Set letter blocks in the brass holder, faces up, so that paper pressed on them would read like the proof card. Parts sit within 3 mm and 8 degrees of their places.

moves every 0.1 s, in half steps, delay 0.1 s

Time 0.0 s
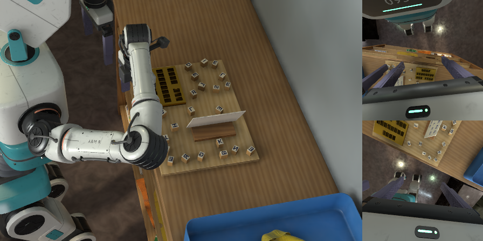C551 R488812511500600500549500413128e496758438 L458802559500600500451500587128e416749620

hold
R500494500 L500494500
R500480500e500482500 L500480500e500482500
R500464500e500464500 L500464500e500464500
R500458500e500456500 L500458500e500456500
R500462500e500458500 L500462500e500458500
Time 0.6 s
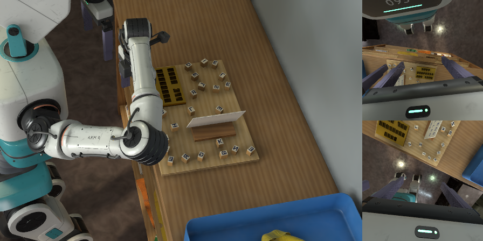C551 R488804511500600500549500413128e496752438 L458795559500600500451500587128e416742620

R500472500e502468500 L500472500e500468502
R500488500e502484500 L500486500e500484502
R500498500
hold
hold
hold
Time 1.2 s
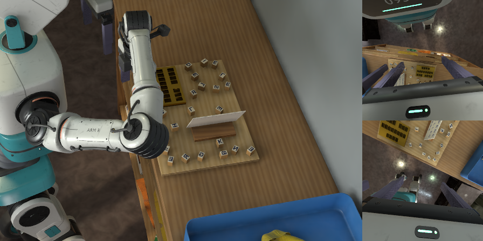C551 R488801511500600500549500413128e496747438 L458792559500600500450500587128e416738620

L500500500 B499500496
B495500486
B489500471
B483501456
R497498495 L499498496 B478501444
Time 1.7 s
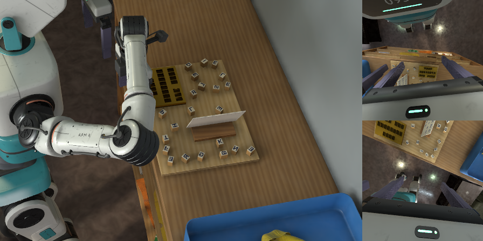C551 R484801502500600500542500409128e485747428 L458792551500600500458500591128e421738616

B475501436
R500500498 L500500498 B474502431
B474502431
B476502434
B478501441
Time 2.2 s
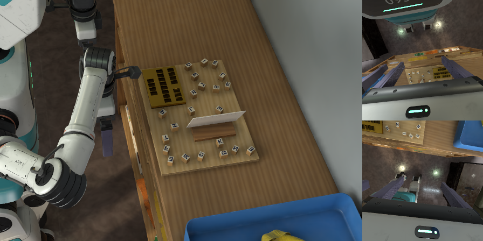C551 R464801474500600500518500402128e447748402 L452792529500600500482500598128e433738600

B482501450
B486500463
B492500478
R503500503 B498500491
L503500503 B507500489
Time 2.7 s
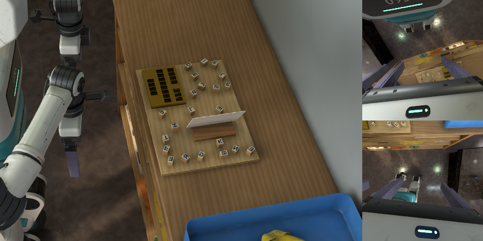C551 R453801462500600500505500400128e427748394 L447792519500600500495500600128e437738592

B516500476
B525499460
B532498447
B538498437
R500500498 B541498432
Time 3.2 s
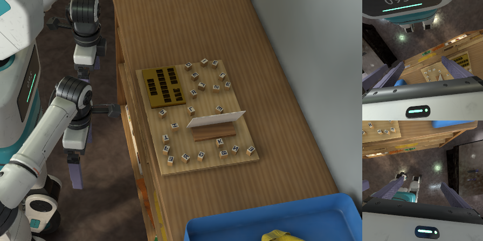C551 R459801450500600500489500401128e423747386 L463792506500600500511500599128e465738580

R500500498 L500500498 B541498432
B539497435
L498500499 B534498442
B528498453
L499500502 B520499467
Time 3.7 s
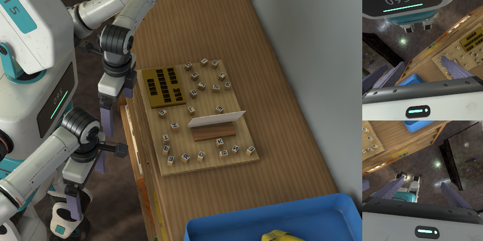C551 R464801429500600500466500406128e413748376 L480792484500600500534500594128e499738555

B510500483
R499498502
R499498504 L497498505
hold
hold
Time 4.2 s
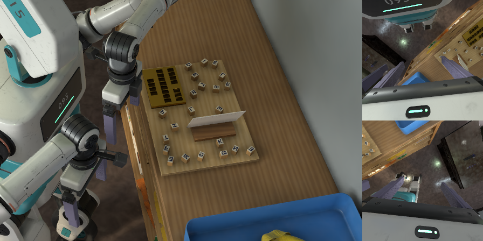C551 R464801428500600500464500407128e412747375 L481792481500600500536500593128e503738552

hold
hold
hold
L512502505500488500460
L526506514500472500460
L548512525500448500460
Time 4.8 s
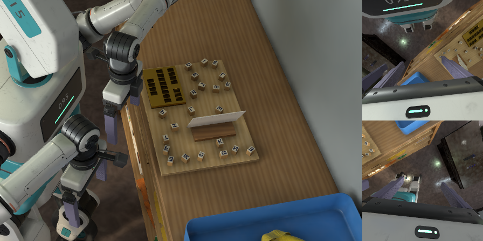C551 R464801427500600500463500407128e412747375 L483792482500600500530500595128e504739554

L566520535500426500500
L583532543500412500460e501508560
L593544549500404500460e499512562
L593554549500402500460e502520555
L590564547500402498460e505524546
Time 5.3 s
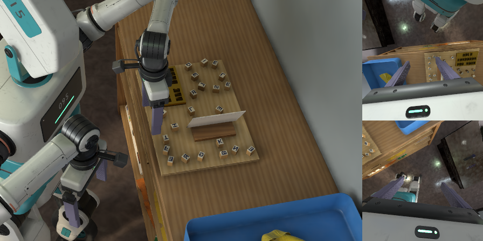C551 R464801427500600500463500407128e412747375 L504801493499600500454500589088e504742569

L585574543500402498460e505524538
L576582541500402500460
L569590536500402500477
L562598532501402498500
L554602528501402498500e512526505
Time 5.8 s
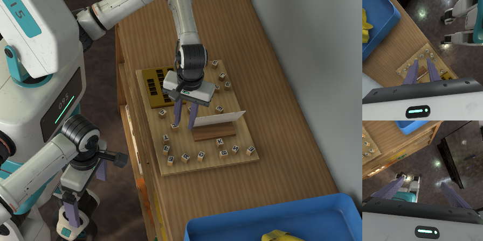C551 R464801427500600500463500407128e412747375 L526824504499600500401499515029e507751576

L547606523500402498500e513526501
L540606521500402498500e518534498
L535604518500404498500e522550499
L526590514500408498500e519554503
L518572508498416499500e515548502
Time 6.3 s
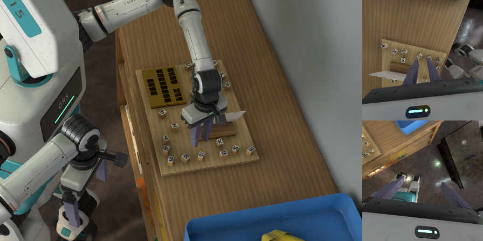C551 R464801427500600500464500407128e412747375 L538853510500600500429500430029e513762576

L511548503500440498500e510530498
L507532502500464500500
L504518501500482500500
L502510501
hold
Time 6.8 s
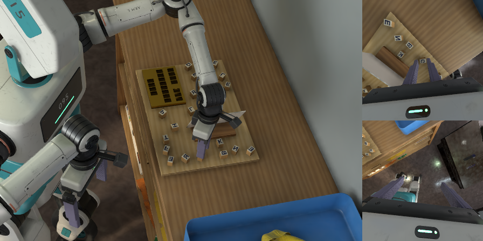C551 R464801427500600500463500407128e412747375 L540863511500600500463500407029e514767575

hold
hold
hold
L496502499
L494506500
L496510501
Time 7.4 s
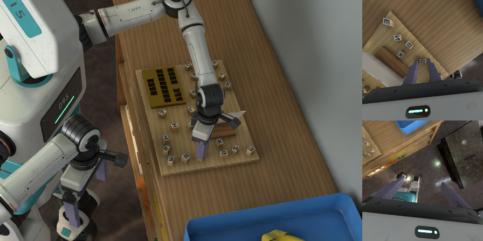C551 R464801427500600500463500407128e412747375 L539864511500600500463500407029e514767575

L498512500
L500518500
L500520500500500500483
L500514500
L500508500500500500471
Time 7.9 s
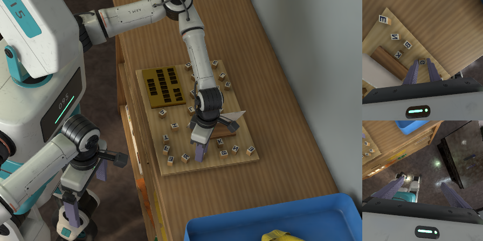C551 R464801427500600500463500407128e412747375 L539868511500600500463500407023e515769575

hold
L500500500
L500488500
L498470500
L487456499500502500500
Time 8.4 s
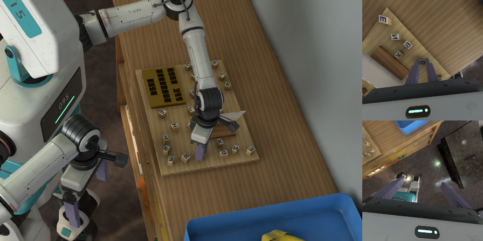C551 R464801427500600500463500407128e412747375 L539865511500600500463500407021e514768575

L471454499500508500500
L446468505500516500500
L426484517500522500500e483482531
L421490538500530502500e476492551
L425490562500538502500e468518576
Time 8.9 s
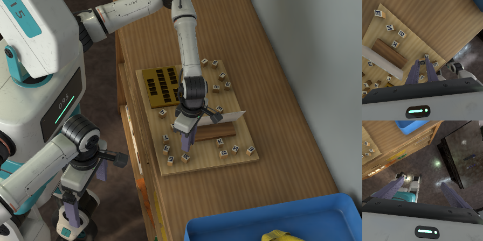C551 R464801427500600500463500407128e412747375 L524858515501600500447500415021e510763584

L440494589500544502500e451534601
L457498610500550502500e430548616
L477500621500552502500e412562617
L494502625502550501500
L510506623504546501500
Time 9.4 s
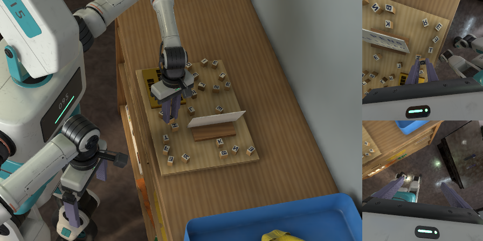C551 R464801427500600500464500407128e412747375 L514857544500600499415499447021e489778615

L521510618502542500500
L529510600502534500500
L530510579502526501500
L526510555504518501500
L520508532502512500500
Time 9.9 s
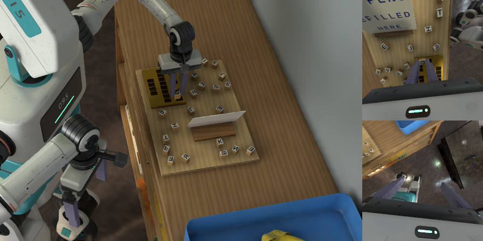C551 R464801427500600500463500407128e412747375 L521859568499600500403499475021e472788625

L510506514
L503506503
hold
hold
hold
L500510500
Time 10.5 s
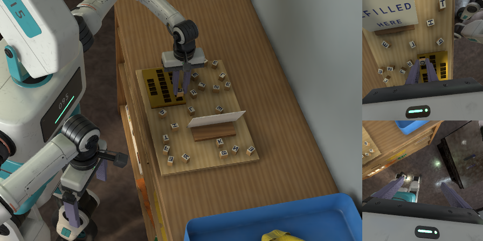C551 R464801427500600500463500407128e412747375 L522860570500600500403500477021e471788625

L500518500
L500520500
L500518500
L500514500
L500512500
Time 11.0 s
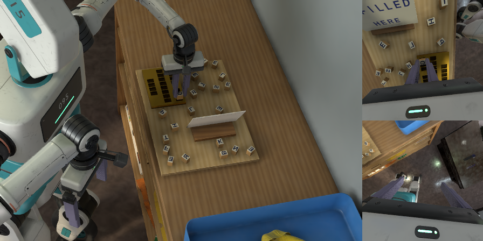C551 R464801427500600500463500407128e412747375 L522865570500600500403500477021e472788625

L500510500
L500510500
L500508500
hold
hold
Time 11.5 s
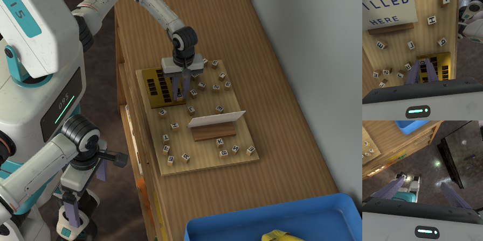C551 R464801427500600500463500407128e412747375 L522867570500600500403500477021e472788625

hold
L500500500500500500510
L500500500500500500505
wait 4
L500500500500500500503
hold
L500492500
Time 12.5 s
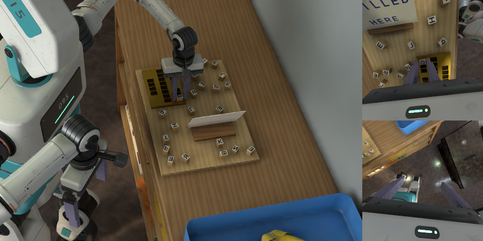C551 R464801427500600500463500407128e412747375 L522867570500600500403500477026e472788625

L500476500
L507472502500496500500
L516482506500490500500
L534488514500478500500
L555488521500464500500
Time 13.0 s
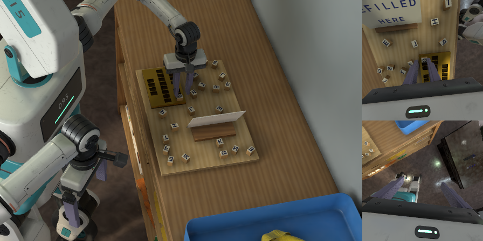C551 R464801427500600500463500407128e412747375 L526862572500600500405500468029e473787625

L576490530500450500500
L594494538502436500500
L603498540502430500500
L602502538500428498500
L592506537500432498500
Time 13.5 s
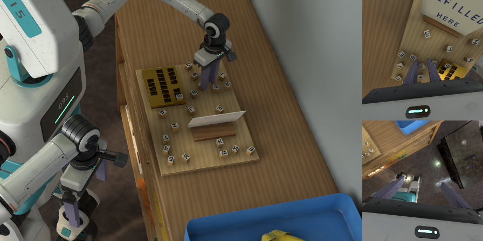C551 R464801427500600500464500407128e412747375 L551861581499600500440499420029e486782617

L576510530501442498500e547486464
L555510521501458498500e539484467
L536508514501474498500e524496480
L520506507501486498500e514500488
L505508505
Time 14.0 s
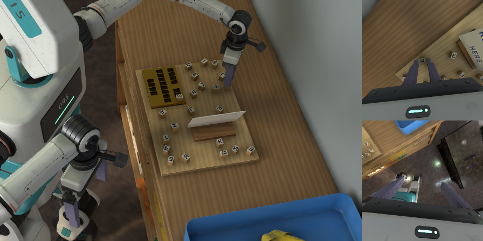C551 R464801427500600500463500407128e412747375 L565863587500600500472500404029e495779610

L500506502
L500504500500500500500
hold
hold
hold
L498506499
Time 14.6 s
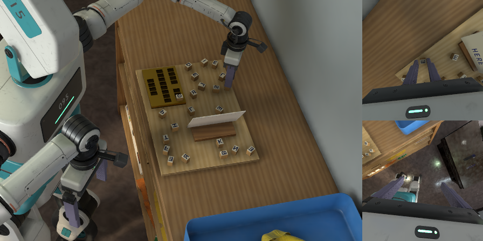C551 R464801427500600500463500407128e412747375 L565864587500600500472500404029e495779609

L498514499
L498522500
L500522500500500500483
L500516500
L500506500500500500471
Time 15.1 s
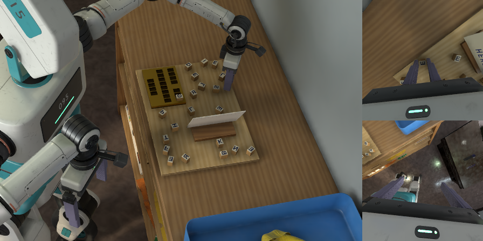C551 R464801427500600500463500407128e412747375 L564869587500600500472500404029e496781609

hold
hold
hold
L500498500
L500484500
L500470498
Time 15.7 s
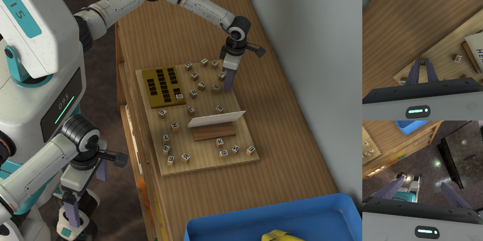C551 R464801427500600500463500407128e412747375 L564869587500600500472500404021e496780609

L493458498500488500500
L483456496500470500500
L465468492500444500500
L449482486500422500500
L432490482498408500500
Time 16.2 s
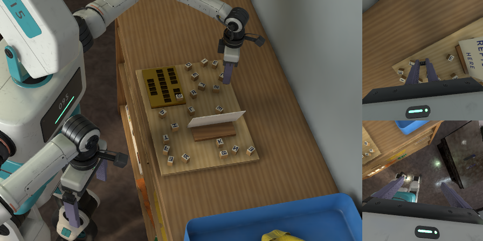C551 R464801427500600500463500407128e412747375 L559859585501600500503500400021e489780615

L418492477499400502500
L409496475499398502500
L407500476500398502500
L412506477500398502500
L420510479499398502500
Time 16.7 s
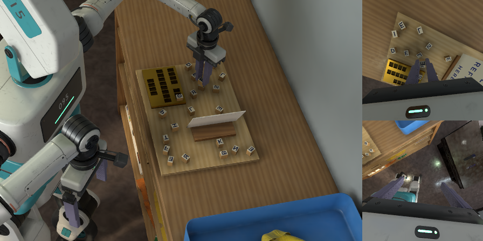C551 R464801427500600500463500407128e412747375 L536857579501600501583499444021e474787624

L436510483499402502500
L451508487499412502500
L465508490499434502500e481514505
L480506495500460502500e488514503
L491506498500482500500e494506501
